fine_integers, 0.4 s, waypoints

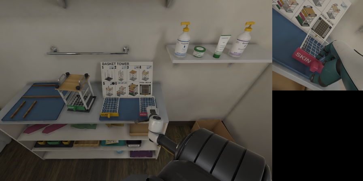R 382 -493 45, 25 -23 -94, 69 -64 34, 25, tips 15 19 124, 15 75 125, 7 43 74, -10 40 66, -22 39 60. Base. Head -43 43. Camera 50 -62 786, 54 -50 -68, -68 -73 0
38191,-49322,4522,25798,11256,2016,2502,1475,1889,12420,1523,7468,12524,662,4313,7423,-1002,4019,6596,-2159,3864,5975,0,0,0,-7509,7500

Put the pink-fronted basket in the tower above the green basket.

38221,-49339,4477,25801,11257,2016,0,1567,3069,12243,1618,6162,12351,660,4310,7381,-1008,4017,6569,-2059,3964,5875,-7,-6,-4,-7492,7476
